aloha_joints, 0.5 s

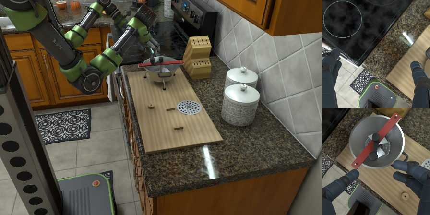R joints -29 19 104 45 -100 88, 525 124 1136, 36 29 -89, 63 -78 0, 60, tips 0 -39 137, 12 38 139, -12 38 139. L joints 37 0 123 43 -99 92, 476 419 1100, 36 22 -91, 52 -85 0, 126, tips 0 75 145, 12 -74 147, -12 -74 147. Torso joints 779. Base. Camera 263 -1040 1659, 22 78 -58, 96 -27 0
[0.643, 0.004, 2.151, 0.745, -1.735, 1.606, 1.00, 0.000, 0.075, 0.145, 0.012, -0.074, 0.147, -0.012, -0.074, 0.147, -0.504, 0.334, 1.818, 0.782, -1.751, 1.528, 0.48, 0.000, -0.039, 0.137, 0.012, 0.038, 0.139, -0.012, 0.038, 0.139, 0.779, 0.000, 0.000, 0.000]

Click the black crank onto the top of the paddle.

done
